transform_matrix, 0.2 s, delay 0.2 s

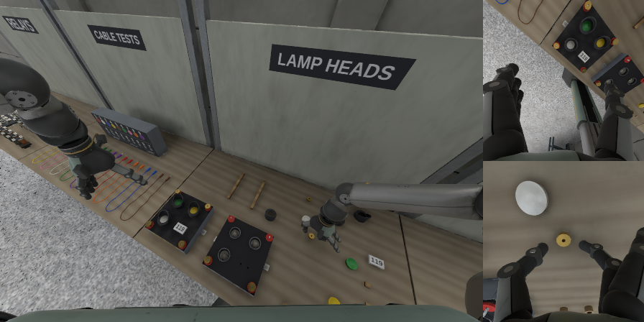R 394 -330 41, -1 1 -100, -50 -87 0, 48, tips 0 -33 145, 23 102 129, 0 32 147, -23 102 129. L 425 380 390, -1 0 -100, 17 -98 0, 126, tips 0 76 145, 23 -74 147, 0 -74 147, -23 -74 147. Base. Camera 135 -1 800, 69 -1 -73, -1 -100 0
right matrix: 0.866 -0.500 -0.008 0.394 -0.500 -0.866 0.007 -0.330 -0.011 -0.002 -1.000 0.041; gripper: 0.048; thumb: 0.000 -0.033 0.145; index: 0.023 0.102 0.129; middle: 0.000 0.032 0.147; ring: -0.023 0.102 0.129
left matrix: 0.985 0.174 -0.006 0.425 0.174 -0.985 -0.003 0.380 -0.007 0.002 -1.000 0.390; gripper: 0.126; thumb: 0.000 0.076 0.145; index: 0.023 -0.074 0.147; middle: 0.000 -0.074 0.147; ring: -0.023 -0.074 0.147
base: 0.000 0.000 0.000

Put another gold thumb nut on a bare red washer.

right matrix: 0.866 -0.500 -0.008 0.395 -0.500 -0.866 0.008 -0.328 -0.011 -0.002 -1.000 0.039; gripper: 0.043; thumb: 0.000 -0.030 0.145; index: 0.023 0.102 0.130; middle: 0.000 0.028 0.147; ring: -0.023 0.102 0.130
left matrix: 0.985 0.174 -0.006 0.425 0.174 -0.985 -0.004 0.380 -0.007 0.003 -1.000 0.390
